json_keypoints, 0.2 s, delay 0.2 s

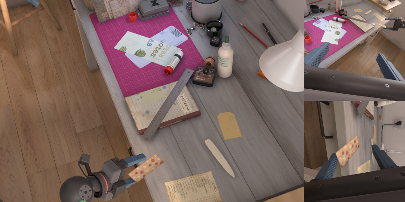R 685 -217 27, 84 31 -44, 41 15 90, 79. L 605 409 229, 51 -72 -46, -80 -60 5, 110. Camera 558 -939 1220, 16 61 -77, 94 -34 -7
{"right": {"points": [583.7, -254.4, 80.1, 664.5, -224.9, -17.0, 705.3, -210.1, 71.5]}, "left": {"points": [543.5, 496.1, 284.0, 553.0, 370.4, 231.8, 657.0, 448.1, 225.3]}}

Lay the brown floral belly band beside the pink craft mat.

{"right": {"points": [584.1, -254.8, 79.8, 673.4, -222.3, 1.2, 697.2, -213.7, 52.6]}, "left": {"points": [544.1, 496.4, 283.9, 553.6, 370.7, 231.6, 657.6, 448.4, 225.3]}}
